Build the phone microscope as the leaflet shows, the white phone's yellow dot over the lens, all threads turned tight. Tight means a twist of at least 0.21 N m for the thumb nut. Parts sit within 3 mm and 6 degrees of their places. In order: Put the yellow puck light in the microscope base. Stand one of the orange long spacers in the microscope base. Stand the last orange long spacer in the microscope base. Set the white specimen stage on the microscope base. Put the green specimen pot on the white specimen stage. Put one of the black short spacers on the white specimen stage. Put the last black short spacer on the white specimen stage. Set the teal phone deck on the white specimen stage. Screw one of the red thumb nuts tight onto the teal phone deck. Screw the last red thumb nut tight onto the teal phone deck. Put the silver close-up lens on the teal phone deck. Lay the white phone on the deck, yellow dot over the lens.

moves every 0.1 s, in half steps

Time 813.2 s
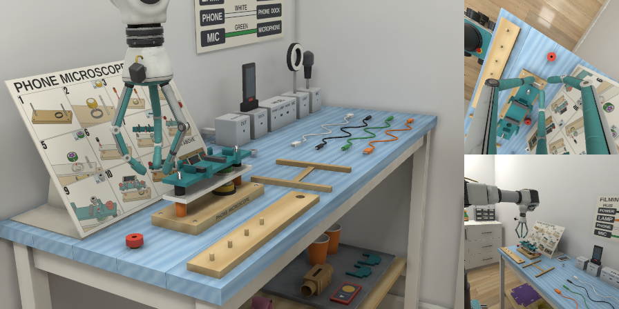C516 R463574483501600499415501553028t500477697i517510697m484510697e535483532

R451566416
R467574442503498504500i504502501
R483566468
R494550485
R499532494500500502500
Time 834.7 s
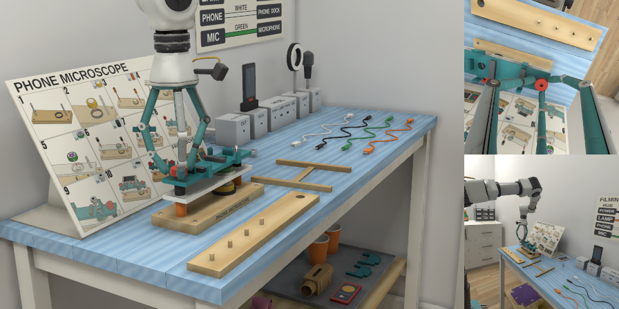C516 R473577493500600500429500430032t500477698i519511699m481512700e541467538

R502490498500444500500
R502488498500408500500
R500488500502378500500
R500492500502360500500
R500494498502352500500
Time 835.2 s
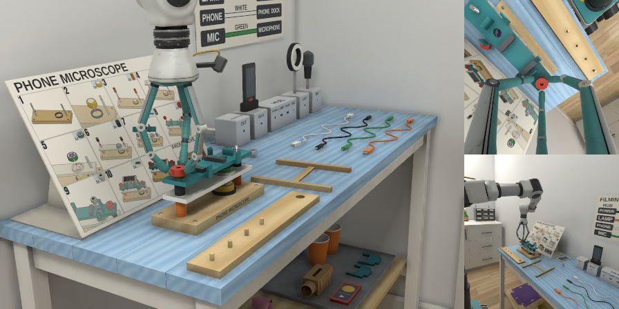C516 R474575493500600500488500401035t500474699i519511699m481512700e542469540

R502498498500348500500t500502500i501501500m498501500
R501498496500346500500i502501500
R501498496500346500500t500501500
R500498498500346500500e501516504
R500498498500346500500
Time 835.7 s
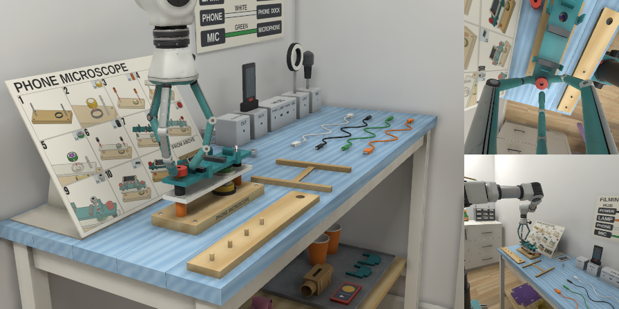C516 R474575493500600500578500438036t500476699i521512699m479513700e542474542

R502498498500346500500
R502498498500346502500
R500498498500346502500
R502498498500346502500
R501498496502344500500
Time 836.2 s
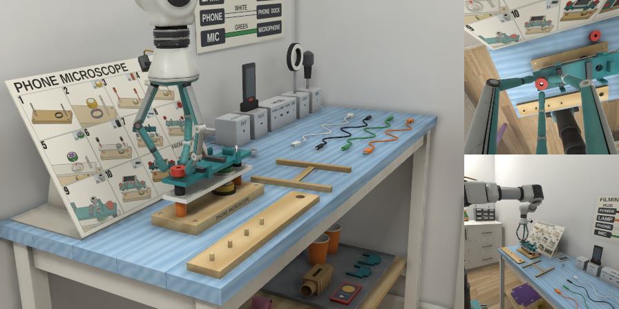C516 R474575493500600500594500534036t500476699i521512699m479513700e543477543

R501498496502344500500
R499498496500346500500
R502498498500346500500
R500498498500346500500e503508504
R500498498500346502500
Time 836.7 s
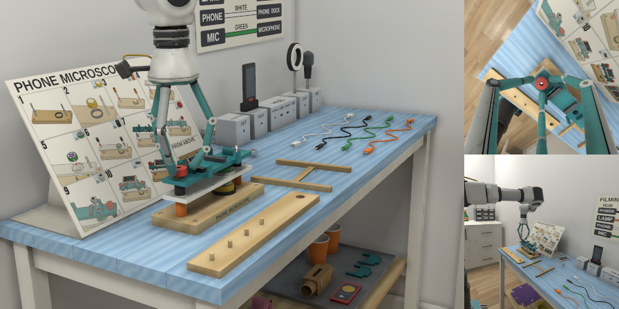C516 R474575493500600500519500598036t500476699i521512699m479513700e543480544

R502498498500346500500
R502498498500346500500
R502498498500346500500
R500498498500346500500
R500498498500346500500
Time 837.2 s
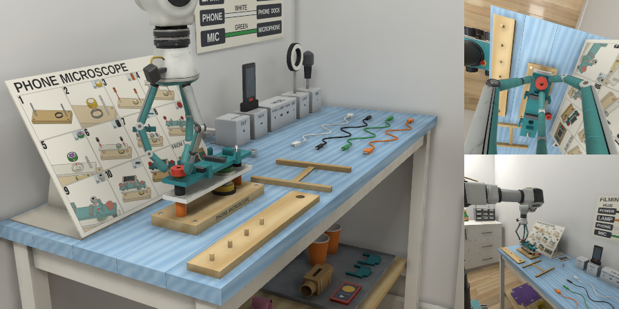C516 R474575493500600500426500568036t500476699i521512699m479513700e543482545

R500500498502346500500
R502502498500348500500e498508498
R502506498500364500500
R502510498500386500500t500501501i498499500m503498500
R502508498500424500500t500503501i496498501m505497500
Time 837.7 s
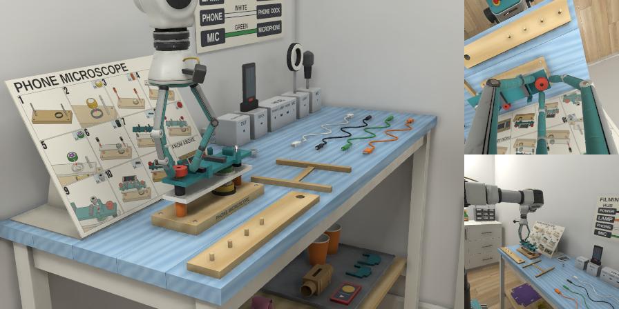C516 R474576493500600500401500483034t500476699i520512699m480512700e543483545

Rt500504500i496498500
Rt500506500i496497500m505497500
Rt500506500i495497500m505497500
Rt500501500i499499500m501499500
Rt500510496i486492494m514492494
Rt500521491i473484487m527484487
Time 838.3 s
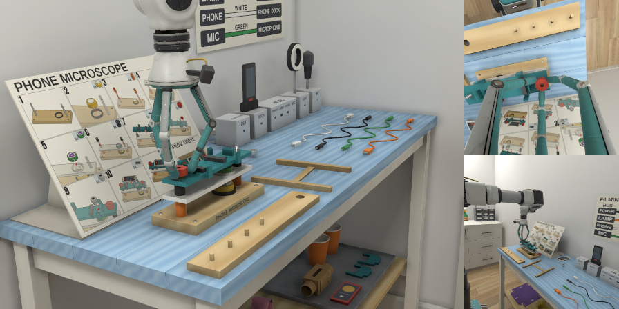C516 R474577493500600500404500472025t500481700i517510700m484510700e543484545

Rt500529488i464479481m536479481
Rt500527489
hold
Ri465478482
Rm534480483
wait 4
R501496496
hold
hold
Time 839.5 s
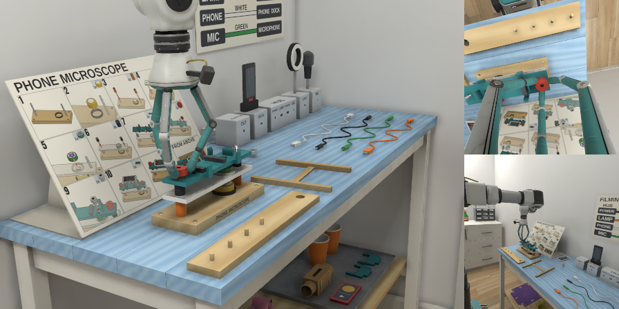C516 R474577493500600500404500472022t500483698i516510699m486509699e543484545

R499496496500526500500
R499496496500556500500
R499496496500594500500
R501496496500622500500
R501496496500640500500
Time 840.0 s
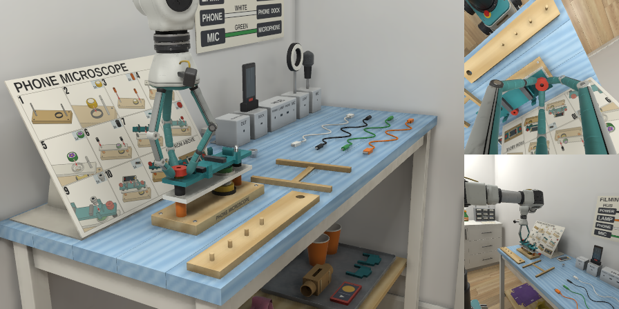C516 R474577493500600500402500519022t500483698i516510699m486509699e543484545

R499496496500650500500
R499496496500654500500t500526490i466477482m535481482e497486496
R499496496500654500500
R499496496500654500500
R499496496500654500500
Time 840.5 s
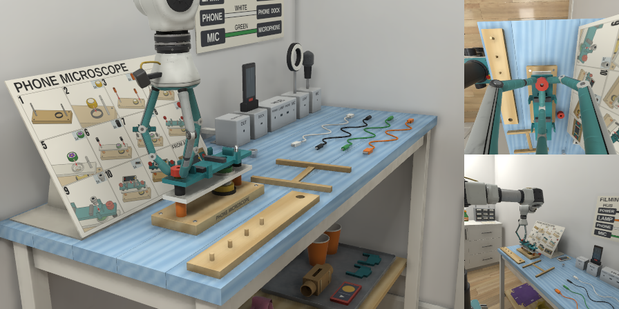C516 R474577493500600500464500593022t500483698i516510699m486509699e543482544

R497496496500656500500
R497496496500656500500
R498496498500656500500
R498496498500654500500
R500496498500654500500e497488496
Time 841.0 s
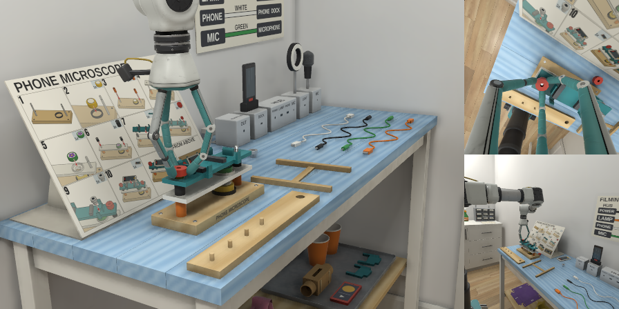C516 R474577493500600500561500579022t500483698i516510699m486510699e543480544

R500496498500654500500
R500496498500656500500
R500496500500656500500
R500496500500656500500
R500496500500654500500i465478482m533479483e497484494
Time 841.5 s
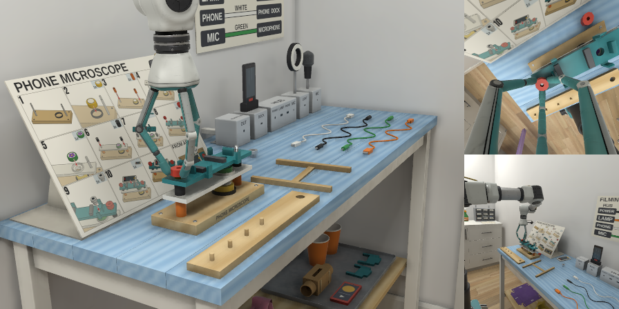C516 R473577493500600500600500498022t500483698i516509699m486510699e542478543

R502496500500654500500
R502496500500654500500
R502496498500654500500
R502496498500654500500
R502496498500656500500
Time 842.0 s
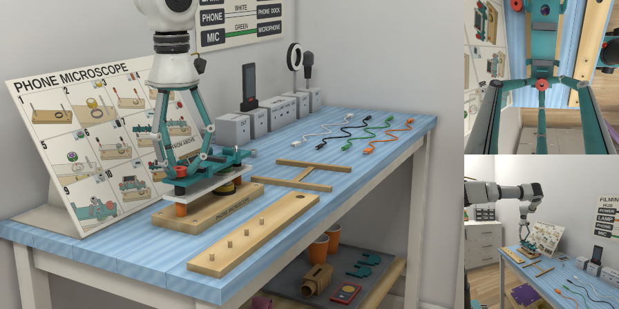C516 R473577493500600500542500409022t500482698i516509699m486509699e542474542

R502496498500656500500e494480489
R502496498500656500500
R504496497500652500500
R503496495500634500500
R503496495500612500500
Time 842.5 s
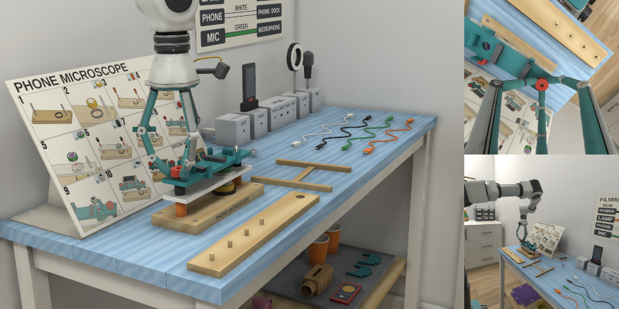C516 R473577493500600500448500415022t500482698i516510699m486509699e541470540

R501496496500576500500
hold
hold
Rm535481483
hold
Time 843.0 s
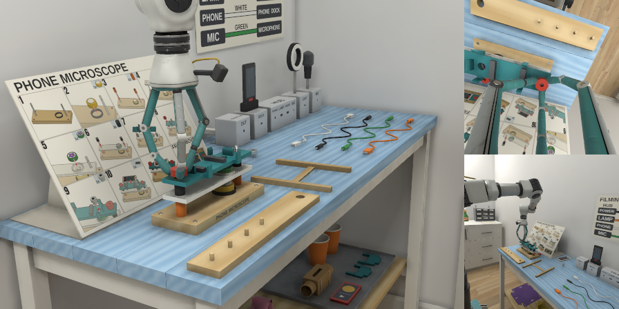C516 R473577493500600500428500431022t500482698i516510699m486509699e541469539

hold
Rt500520493i473483487m526485488
Rt500507498i490494497m509495497
Rt500499500i501500500m499500500
Rt500499500i501501500m499501500
Rt500499500i502501500m499501500
Rt500499500i502501500m499501500
Rt500497500i503501500m498502500
R502498498i502501500
hold
Rt500498500
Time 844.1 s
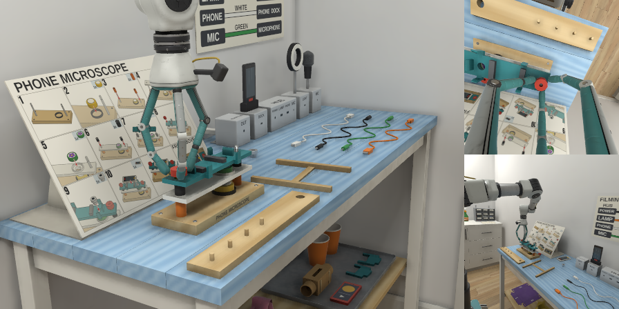C516 R473577493500600500428500431032t500478698i520512699m481512699e541469539

R502498500500496500500
R502494498500474500500t500498500
R502490498500444500500
R500488498500406500500t500498500
R500488498500376500500
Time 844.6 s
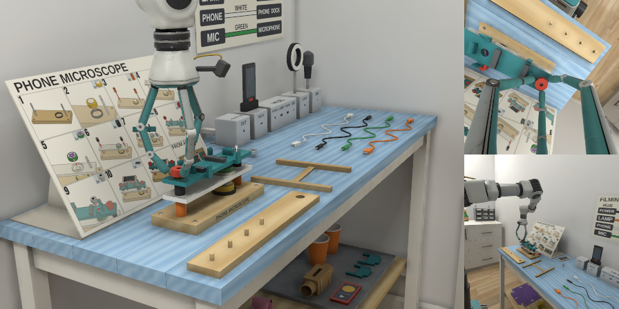C516 R474576493500600500453500412034t500476698i520512699m481512699e542469540

R500492498500358500500t500500501i501501500m498501500
R502494498500348500500e501520508
R502498498502344500500t500500501m498500500
R502496498502344500500
R502498498502344500500t500499500m499500500
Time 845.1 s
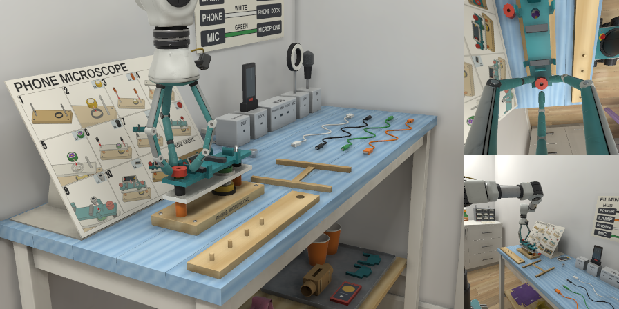C516 R474575493500600500549500413036t500476699i521513699m479512700e542473542

R502498498500344500500
R500498498500342500500
R499498496500342500500
R501498496500342500500e501516504
R502498498500342500500
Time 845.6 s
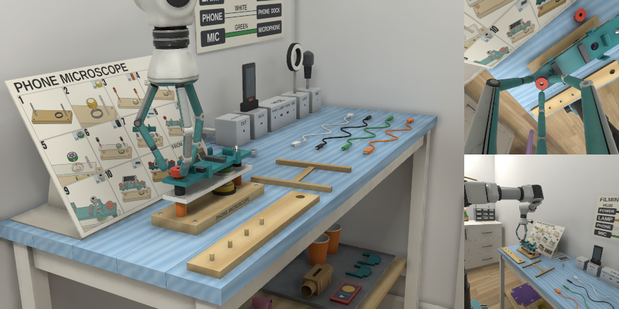C516 R474575493500600500600500498037t500475699i521513699m478513700e542477543

R502498498500344502500
R500498498500344502500
R500498498500344502500
R502498498500342500500
R502500498500342500500e500512502
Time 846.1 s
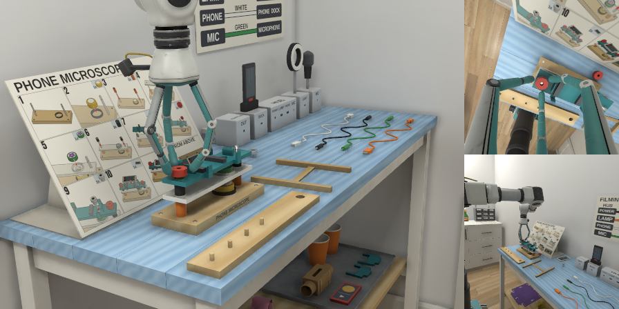C516 R474575493500600500552500585037t500475699i521513699m478513700e543479544

R500502498502346500500
R500506498502362500500
R501510496500386500500t500502500i498498500m502498500
R502508498500424500500t500504500i496497500m504497500
R502506498500458500500t500504500m504498500
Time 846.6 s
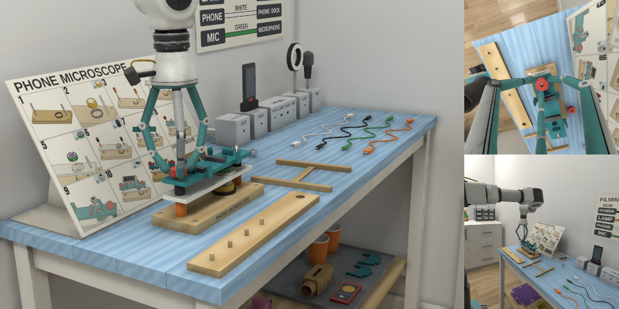C516 R474577493500600500476500597030t500478699i518511699m482509699e543481544

Rt500504500i496498500m500502500
Rt500504500i496498500
R500498498t500504500i499500500
Rt500501500i498499499m502501500
Rt500510496i486491494m515493495
Rt500521492i472483488m528486489
Rt500524491i469482486m531484487
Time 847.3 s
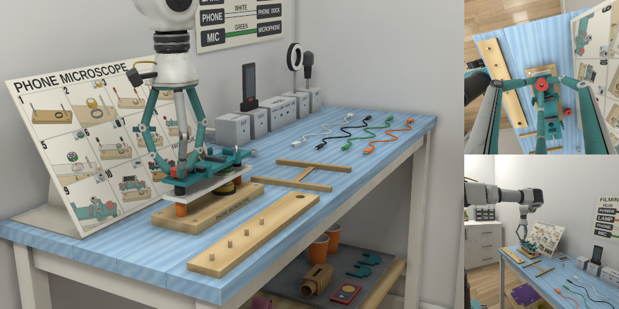C516 R474577493500600500471500596024t500482699i515509699m483508698e543482544

Rt500519493i475486489m525488490
Rt500521492i472484487m529487488
Rt500524491i469482485m532485486
Rt500526490i466480483m536483484
hold
Rm536484484
hold
R500496498500504500500
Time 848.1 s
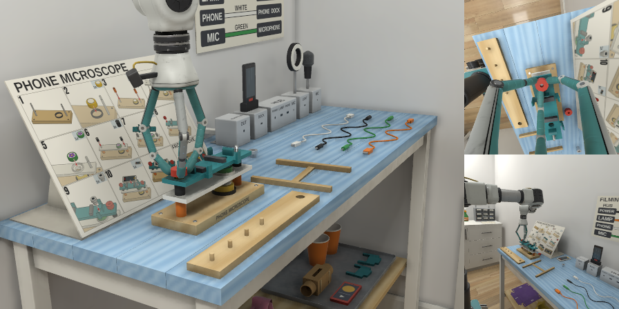C516 R474577493500600500472500596023t500483698i515509699m483507698e543482544

R500496498500526500500
R500496498500554500500
R500498498500592500500
R500498498500622500500i464483483
R500498498500642500500
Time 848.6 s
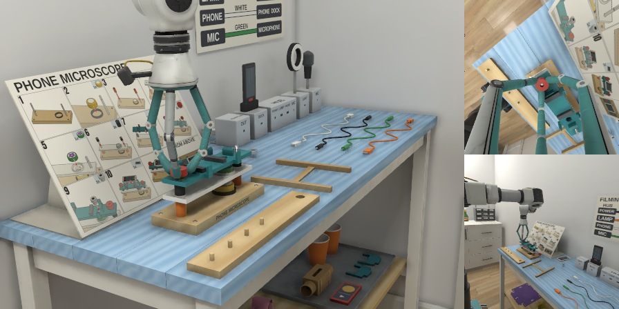C516 R474577493500600500510500600022t500483698i516507699m484508698e543482544

R500498498500650500500e500488498
R500498498500654500500
R502498498500654500500i463484483m534481484
R502498498500656500500
R502498498500656500500t500518494i471489489m525486489
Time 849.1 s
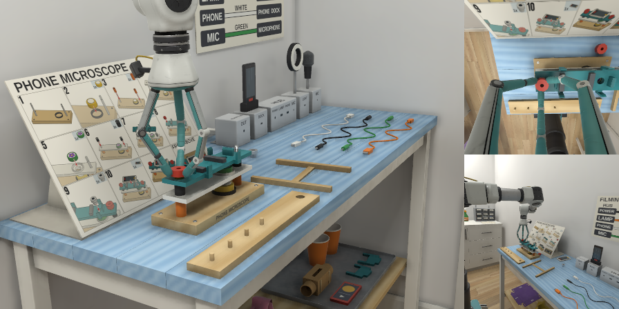C516 R473577493500600500594500535022t500483698i516509699m484508698e543479544

R502498498500656500500t500517494i473489489m524488490
R502498498500652500500e497486494
R502498498500642500500m525488490
R502498498500630500500
R501498496500608500500
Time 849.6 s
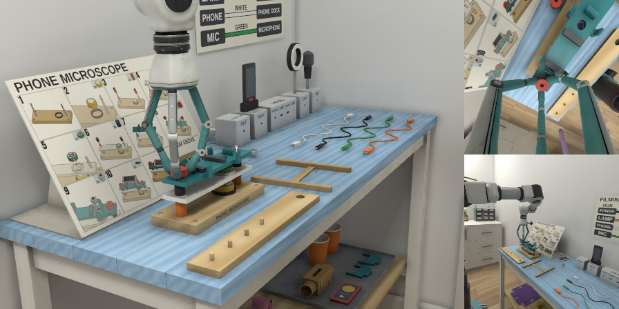C516 R473577493500600500583500444023t500483698i517508699m484509698e542476543

R501498496500586500500i472491489m524486490
R504498497500572500500t500518494i469490488m525484489
R504498497500564500500t500521493i465489486m527482487
R503498495500562500500t500524491i461488484m531480485
R501498496500560500500t500525490i460487482m532479483
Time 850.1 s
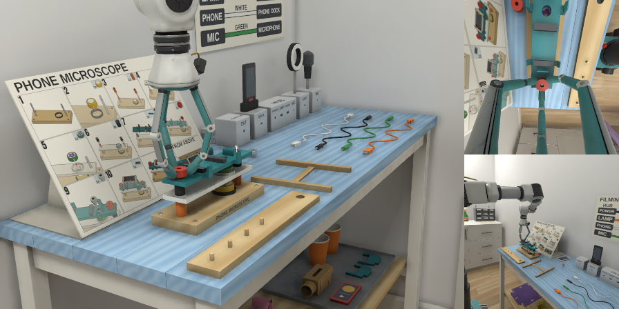C516 R473577493500600500548500412022t500483698i517507699m485509698e542475542

R501496496500560500500m532478483
R501496496500560500500i459488482e497490494
R501496496500560500500i460489483
R503496495500560500500
R503496495500560500500i458491483m530475484
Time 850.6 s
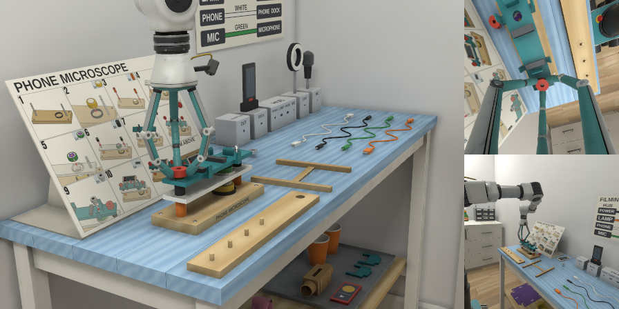C516 R473577493500600500511500401022t500484698i518506699m486512698e542473541

R503496493500558500500
R503498493500542500500i457494482m528472483
R501498494500526500500
Rt501524491i456495482m528470483
R501496494
